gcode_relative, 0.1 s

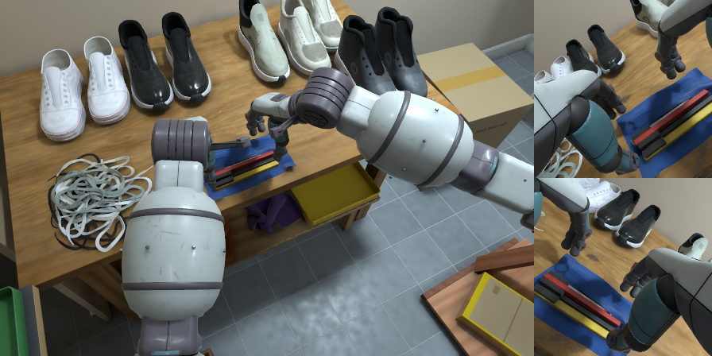R 806 -29 829, 2 7 -100, 99 13 3, 72, tips 21 12 153, 30 104 155, 6 104 155. L 807 125 830, 2 -7 -100, -99 15 -3, 72, tips 21 -11 153, 30 -104 155, 6 -104 154. Base. Camera 310 221 1495, 50 -25 -83, -43 -90 1

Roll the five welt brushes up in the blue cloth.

T1 G91 G1 X-0.3 Y1.1 Z-1.3 A0.0 B-0.4 C0.0 S72.6
T2 G91 G1 X-0.1 Y-0.4 Z-1.3 A-0.1 B-0.6 C0.2 S73.8
T2 M100 (thumb) 0.0 1.4 0.0
T2 M100 (index) 0.0 -1.6 0.0
T2 M100 (middle) 0.0 -1.8 0.0
